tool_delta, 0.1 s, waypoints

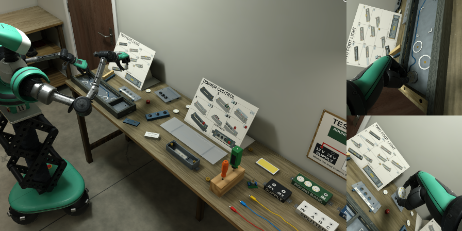R -289 1070 1843, 28 94 21, 43 -32 85, 20, tips 16 22 124, 15 69 125, 7 45 63, -10 43 56, -22 42 51. L -639 1304 2126, 2 94 35, -100 1 4, 0, tips 15 -40 125, 16 -56 126, 7 -44 74, -10 -40 65, -21 -39 60. Base. Camera 2232, 1 62 78, 100 -2 0

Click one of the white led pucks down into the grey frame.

R500500500500500500484t500511498i502489497m500499500r500500500l500500500 L505500500501501501500t501495499i501505500m500500500r500500500l500500500 B500499500
